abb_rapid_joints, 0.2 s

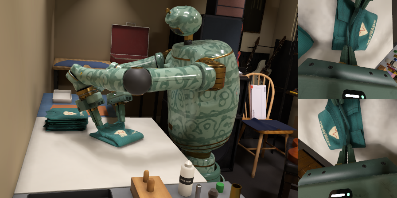R joints 85 15 -78 108 -126 90 26, 410 80 54, -11 44 -89, 58 -70 -41, 5. L joints 101 22 -94 78 154 -137 -29, 507 152 55, -42 19 -89, -58 70 42, 2. Torso joints 211. Base. Camera 596 1248 443, -24 -94 -24, -97 22 9
T_ROB_R: MoveAbsJ [84.6,14.9,-78.4,107.9,-126.3,90.1,25.6], vmax, fine, tool0;
T_ROB_R: g_MoveTo 4.7;
T_ROB_L: MoveAbsJ [101.2,22.2,-94.4,77.6,154.4,-136.6,-29.4], vmax, fine, tool0;
T_ROB_L: g_MoveTo 2.3;
Set_torso [211.4];
Set_base [0.0,0.0,0.0];

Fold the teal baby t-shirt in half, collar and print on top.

T_ROB_R: MoveAbsJ [82.8,16.0,-78.4,107.6,-126.2,88.4,24.5], vmax, fine, tool0;
T_ROB_R: g_MoveTo 0.0;
T_ROB_L: MoveAbsJ [100.2,20.6,-95.0,75.5,153.8,-136.9,-29.7], vmax, fine, tool0;
T_ROB_L: g_MoveTo 0.0;
Set_base [0.0,-0.2,0.0];
